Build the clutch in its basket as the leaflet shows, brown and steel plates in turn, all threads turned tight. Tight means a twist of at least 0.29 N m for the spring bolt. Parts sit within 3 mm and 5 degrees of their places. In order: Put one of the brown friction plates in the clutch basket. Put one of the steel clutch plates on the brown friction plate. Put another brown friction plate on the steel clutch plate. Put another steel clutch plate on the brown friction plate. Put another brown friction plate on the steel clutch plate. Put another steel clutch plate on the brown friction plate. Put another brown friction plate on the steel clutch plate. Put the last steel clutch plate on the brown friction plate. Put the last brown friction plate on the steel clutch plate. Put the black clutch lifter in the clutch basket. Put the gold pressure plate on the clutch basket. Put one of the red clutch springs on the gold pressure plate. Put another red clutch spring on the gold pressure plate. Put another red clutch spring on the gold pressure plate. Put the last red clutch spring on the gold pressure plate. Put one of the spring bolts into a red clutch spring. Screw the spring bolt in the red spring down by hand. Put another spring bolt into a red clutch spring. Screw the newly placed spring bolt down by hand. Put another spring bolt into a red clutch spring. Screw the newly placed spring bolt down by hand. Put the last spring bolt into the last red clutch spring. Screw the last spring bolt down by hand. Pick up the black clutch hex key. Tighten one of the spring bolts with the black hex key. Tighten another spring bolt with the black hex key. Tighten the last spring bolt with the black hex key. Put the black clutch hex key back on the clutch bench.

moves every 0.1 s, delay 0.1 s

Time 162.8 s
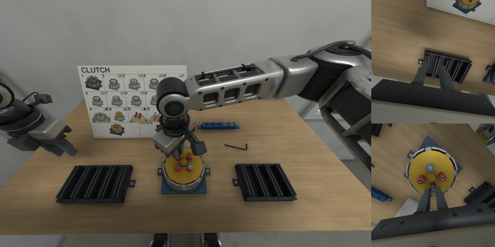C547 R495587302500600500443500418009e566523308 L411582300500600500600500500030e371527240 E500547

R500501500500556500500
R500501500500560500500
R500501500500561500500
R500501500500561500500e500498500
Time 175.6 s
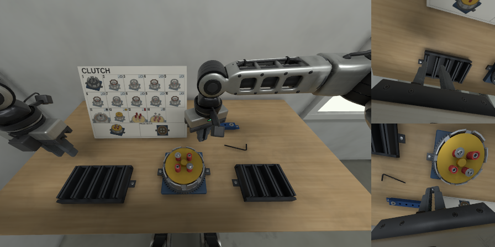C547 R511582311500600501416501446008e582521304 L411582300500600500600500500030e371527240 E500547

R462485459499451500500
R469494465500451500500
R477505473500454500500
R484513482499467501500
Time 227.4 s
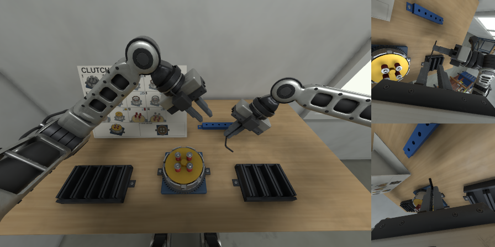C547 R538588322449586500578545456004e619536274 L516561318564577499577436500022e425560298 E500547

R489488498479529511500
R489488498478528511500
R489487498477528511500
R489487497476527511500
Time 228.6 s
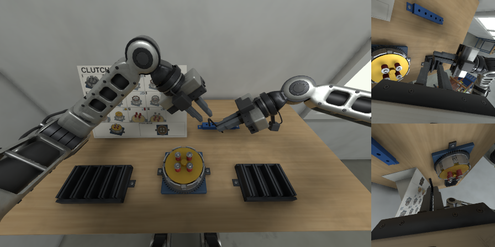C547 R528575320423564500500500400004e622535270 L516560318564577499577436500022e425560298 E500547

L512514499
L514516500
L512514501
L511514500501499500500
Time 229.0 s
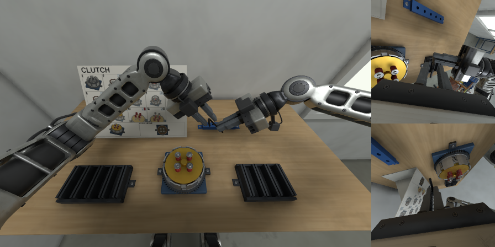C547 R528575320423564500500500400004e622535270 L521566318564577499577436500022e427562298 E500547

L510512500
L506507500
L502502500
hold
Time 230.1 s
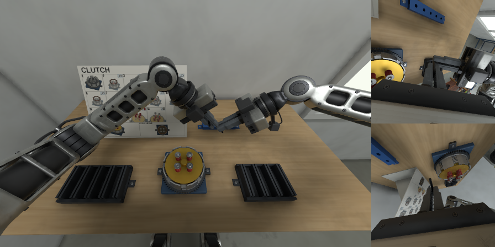C547 R528575320423564500500500400004e622535270 L524570318564577500577436500004e430564297 E500547

hold
hold
hold
R506495500
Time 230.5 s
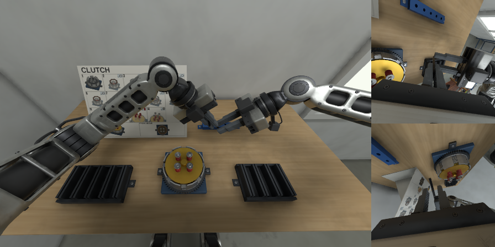C547 R528575320423564500500500400022e622535270 L524570318564577500577436500004e430564297 E500547

R515487500
R525482500
R532481500
R538484501 L498498497497497503500
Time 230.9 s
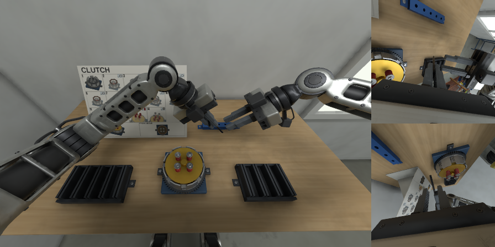C547 R535569319423564500500500400022e624533266 L524570318564577500577436500004e430564297 E500547

R542488501 L494494491493491508500
R541492500 L489494484490486513500
R534493499 L486497479489483517500
R522495500 L483498476489481518500
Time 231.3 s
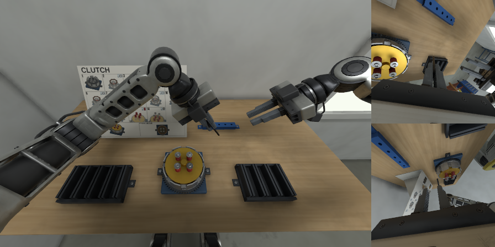C547 R552564320423564500500500400022e628531257 L521568313553585501583448518004e431561299 E500547

R510498500 L482498475490479518500e504474512
L483499475491479518500e499461515
L482499475493478518500e499454514
L483499475494477518500e501452512
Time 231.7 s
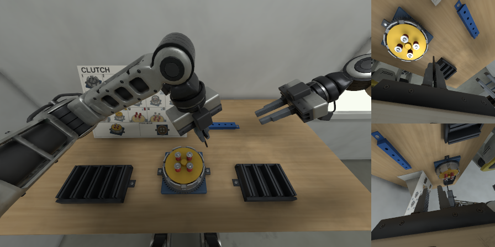C547 R556563320423564500500500400022e629530254 L512567301525597501582478553004e433545306 E500547

L483499476495477517500e503450509
Re500499500 L485503480497480515500e505457506
L489507485498485512500e507470503
L494507491499490507500e504483501
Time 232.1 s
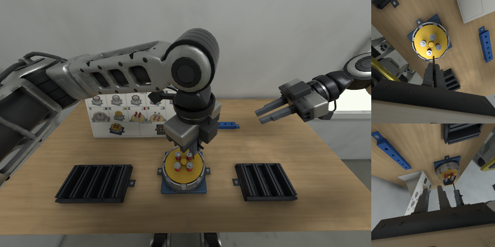C547 R556563320423564500500500400022e629529254 L506569293503600501566498575004e436527309 E500547

L498504496e502493500
L499501499500499501500
hold
hold
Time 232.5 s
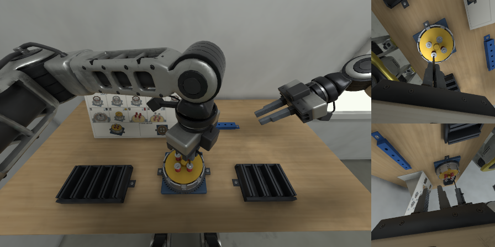C547 R556564320423564500500500400022e629530254 L505570291500600500562500578004e436525309 E500547

L501503501
L501507501
L500509501
L500507500499504500500
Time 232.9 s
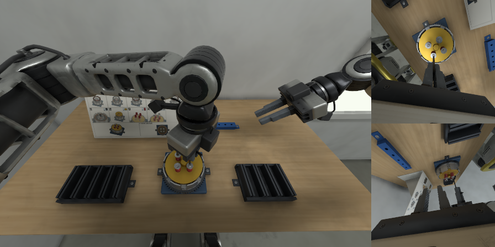C547 R556564320423564500500500400022e629530254 L506572292500600500563500578004e436527309 E500547

L499504499499523500500
L498503499500543500500
L497503499500553500500
L497503500500556500500
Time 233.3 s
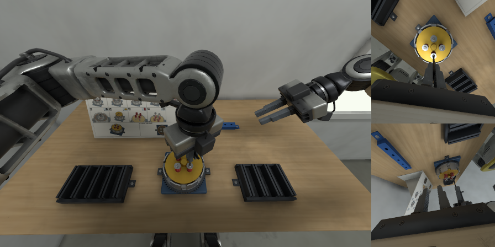C547 R556564320423564500500500400022e629530254 L505573291500600500589500546004e436527309 E500547

L497503500500556500500
L497503501500556500500
L497503501500556500500
L497501502500556500500
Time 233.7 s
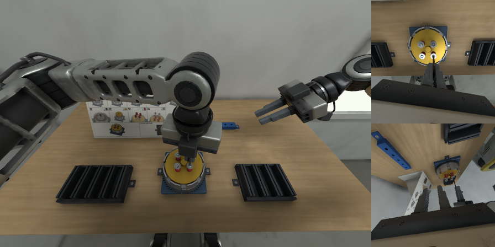C547 R556564320423564500500500400022e629530254 L504573291500600500594500466004e435529308 E500547

L497501502500556500500
L498501503500556500500
L499501503500555500500
L499501503500552500500
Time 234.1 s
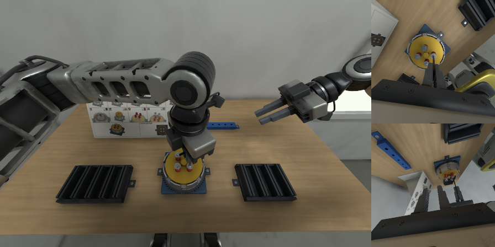C547 R556564320423564500500500400022e629530254 L503573292500600500531500405004e433530308 E500547

L500501502500533500500
L500501501500513500500
hold
hold
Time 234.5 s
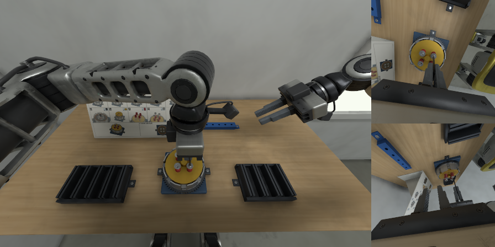C547 R556564320423564500500500400022e629530254 L503573293500600500502500400004e433531308 E500547

L500501501500514500500
L500501501500527500500
L500501502500533500500
L500501502500531500500
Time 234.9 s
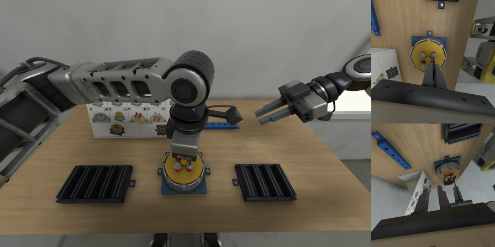C547 R556564320423564500500500400022e629530254 L503573293500600500477500403004e433531308 E500547

L500501501500520500500
hold
hold
L500501500500501500500
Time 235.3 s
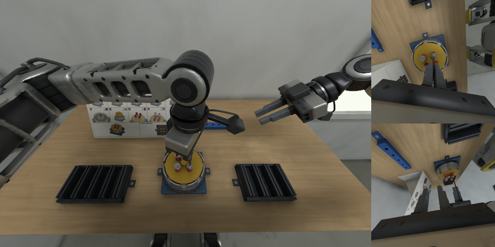C547 R556564320423564500500500400022e629530254 L503573294500600500455500411004e433531308 E500547

hold
L500501500500503500500
L500501501500514500500
L501501501500526500500e501497500
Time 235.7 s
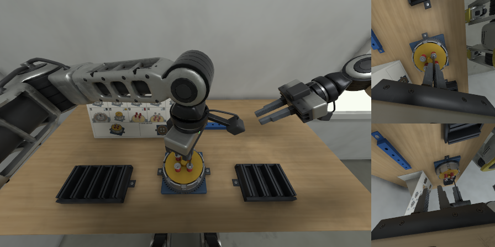C547 R556564320423564500500500400022e629530254 L503573294500600500448500415004e433531308 E500547

L501501501500532500500
L501501501500532500500
L501500501500521500500
hold
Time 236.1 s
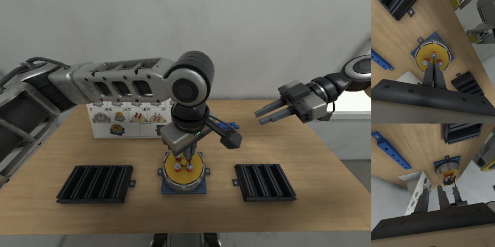C547 R556564320423564500500500400022e629530254 L503574294500600500419500441004e433531308 E500547

hold
hold
L500500500500513500500
L501500501500524500500
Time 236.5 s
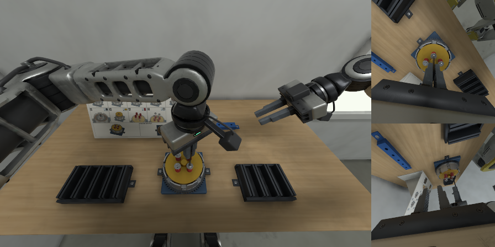C547 R556564320423564500500500400022e629530254 L503574294500600500415500447004e433531308 E500547

L501500501500528501500
L501500500500526501500
L500500500500517500500
L500500500500508500500
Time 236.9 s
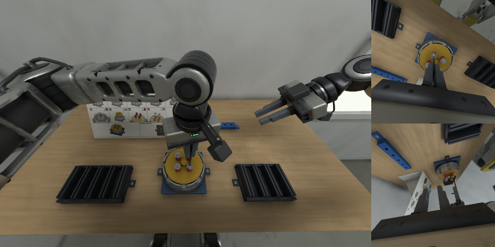C547 R556564320423564500500500400022e628530254 L504574294500600500402500478004e434531308 E500547

hold
hold
L500500500500513500500
L501500500500523500500
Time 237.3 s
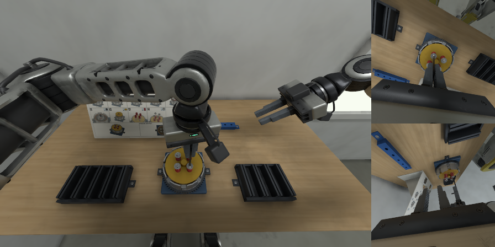C547 R556564320423564500500500400022e628530254 L504574294500600500401500486004e434531308 E500547

L501500500500518501500
L500500500
hold
hold
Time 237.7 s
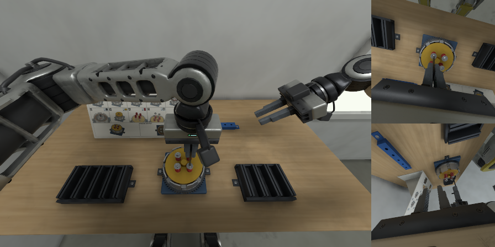C547 R556564320423564500500500400022e629530254 L504574294500600500400500500004e435531308 E500547

hold
L500500500500515500500
L501500500500527500500
L501500500500521501500
hold
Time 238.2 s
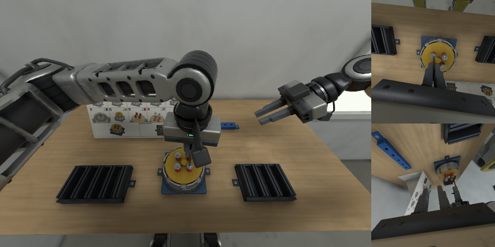C547 R556564320423564500500500400022e629530254 L505574294500600500402500522004e435531308 E500547

L499500500500503500500
hold
hold
L500500500500506501500
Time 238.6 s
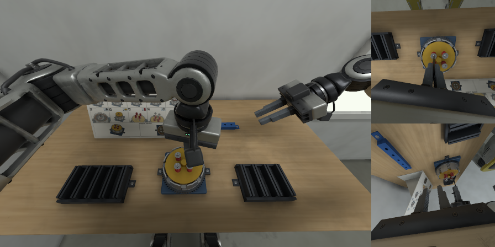C547 R556564320423564500500500400022e628530254 L505574294501600500403501525004e435532308 E500547

L500500500500510501500
L500500500500508501500
hold
hold
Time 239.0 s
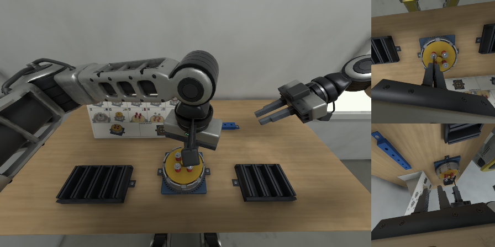C547 R556564320423564500500500400022e629530254 L505574294500600500405500532004e435531308 E500547

L500500500500507500500
L500500500500511500500
L500500500500509500500
hold
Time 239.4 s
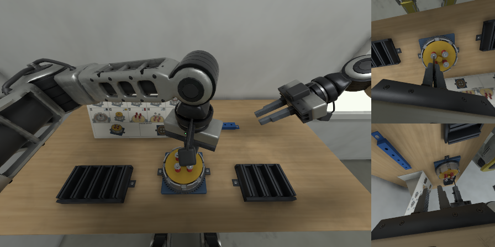C547 R556564320423564500500500400022e629530254 L505574294500600500408500539004e435532308 E500547

hold
Re501500500 L499500500500494501500e498487500
L499500500500487501500e497482501
L499500500500489501500
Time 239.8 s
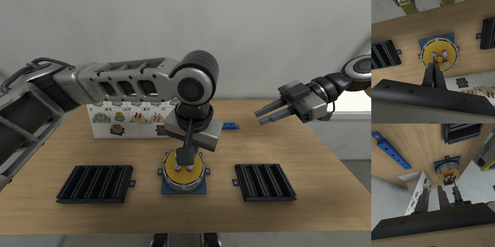C547 R556564320423564500500500400022e629529254 L505573294500600500406500535004e434527308 E500547

L499499500500495500500
L500495500
L499491500500496500500
L498492501500476501500
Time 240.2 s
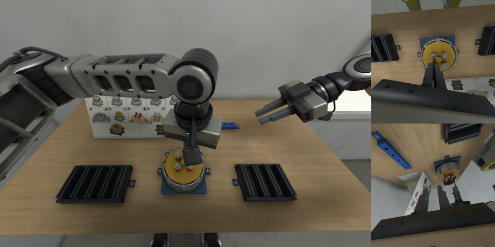C547 R556564320423564500500500400022e629529254 L505572294500600500404500528004e434526308 E500547

L497495503500454500500
L496498504500444500500
L496498504500443500500
L496498504500442500500e493493499
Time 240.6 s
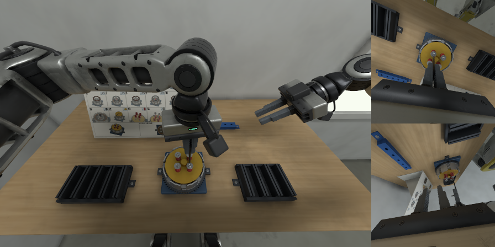C547 R556564320423564500500500400022e629529254 L503570296500600500407500464004e433524308 E500547

Re500502500 L495498504500442500500e495490498
L495499503500442500500
L495500503500442500500
L496499504500442500500
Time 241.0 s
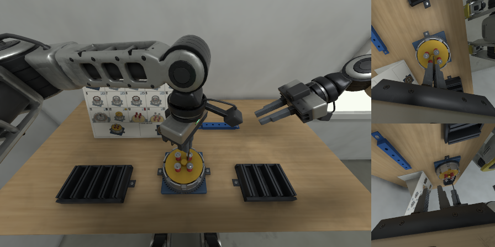C547 R556563320423564500500500400022e629529254 L501569297500600500466500406004e430521307 E500547

L496500503500442500500
L496500503500442500500
L496501503500442500500
L497501503500442500500e496492498
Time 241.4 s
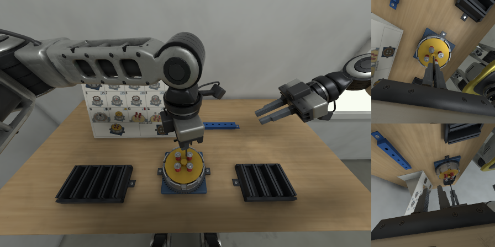C547 R556563320423564500500500400022e629529254 L499569299500600500549500413004e428520307 E500547

L497501503500443500500
L497501503499443500500
L497501502499442500500
L497501502500442500500
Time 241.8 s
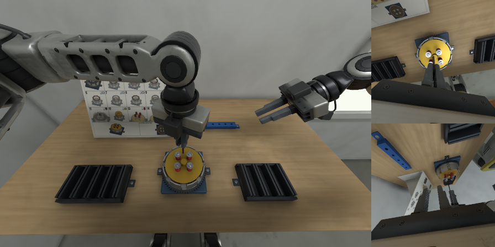C547 R556563320423564500500500400022e628529254 L498569300500600500595500468004e426517306 E500547

L497501503500442500500
L497501503500442500500e496492498
L497501503500444500500
L497501502500454500500
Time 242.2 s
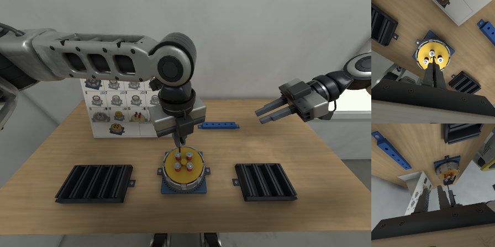C547 R556563320423564500500500400022e629529254 L497570301500600500580500560004e425515305 E500547

L498501501500465500500
L499501501500481500500
L500500500500493500500
hold
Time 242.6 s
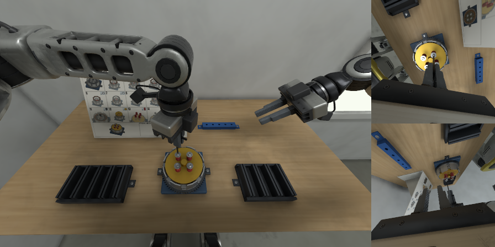C547 R556564320423564500500500400022e629529254 L496571301500600500549500587004e424514305 E500547

hold
L500502500
L500504500
L500506500
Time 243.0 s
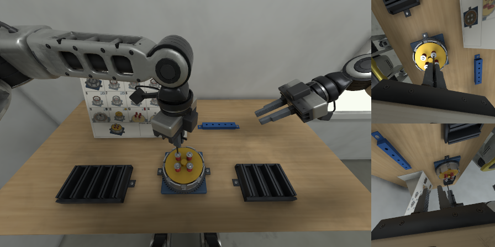C547 R556563320423564500500500400022e629529254 L496571301500600500548500588004e424515305 E500547

L500507500501504500500
L499505499501523500500
L499502498500544500500
L498501499500554500500
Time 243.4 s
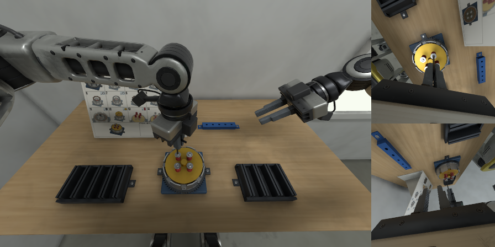C547 R556563320423564500500500400022e629529254 L496573301500600501566499575004e424517305 E500547

L498501499500557500500e498504500
L497501500500557500500
L497501500500557500500
L497501501500557500500
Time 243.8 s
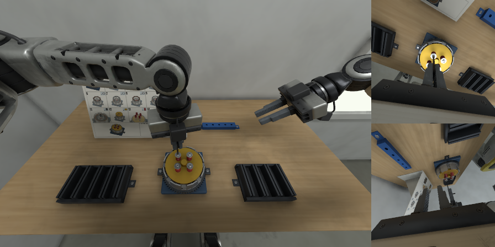C547 R556564320423564500500500400022e629530254 L495574301500600500600500502004e422519305 E500547

L498501501500557500500
L498501502500556500500e497502499
L498501502500556500500
L499501503500557500500
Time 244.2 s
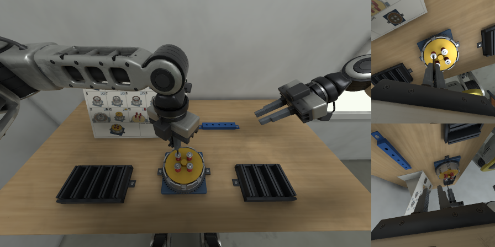C547 R556564320423564500500500400022e629529254 L494573301500600500576500435004e422520305 E500547

L499501503500557500500
L500501503500557499500
L501501503500553500500e499501500
L501501502500534500500
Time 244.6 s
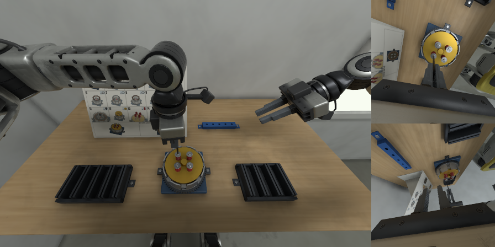C547 R556563320423564500500500400022e629530254 L493572302500600500493500400004e421521305 E500547

hold
hold
hold
L501501500500512500500
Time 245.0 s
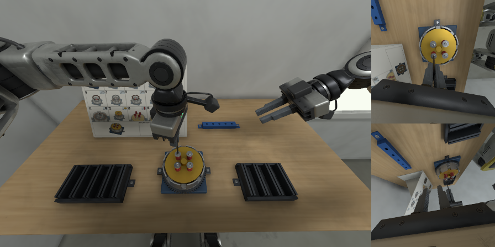C547 R556562320423564500500500400022e629529254 L493572303500600500474500404004e421521305 E500547

L501501501500524500500
L501501501499529500500
L501501501499528500500
L501501500500518500500
